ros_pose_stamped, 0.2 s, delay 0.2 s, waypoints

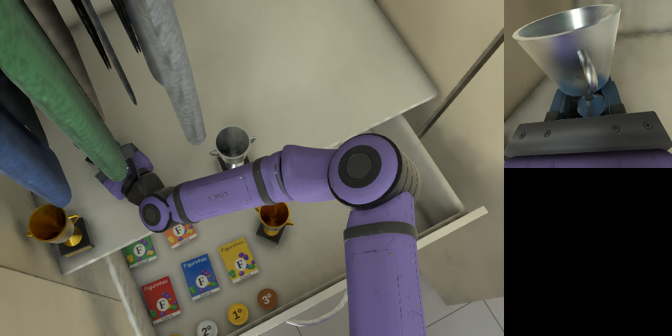R 854 -511 879, 91 -41 -4, -42 -91 0, 34. Camera 454 -262 1791, 10 -31 -94, -95 -31 0
pose: {position: {x: 0.8536, y: -0.5108, z: 0.8789}, orientation: {x: 0.705, y: -0.154, z: 0.676, w: 0.146}}
gripper: {position: 0.0338}

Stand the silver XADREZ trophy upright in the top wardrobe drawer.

pose: {position: {x: 0.8118, y: -0.4991, z: 0.8794}, orientation: {x: 0.701, y: -0.173, z: 0.671, w: 0.166}}
gripper: {position: 0.0238}
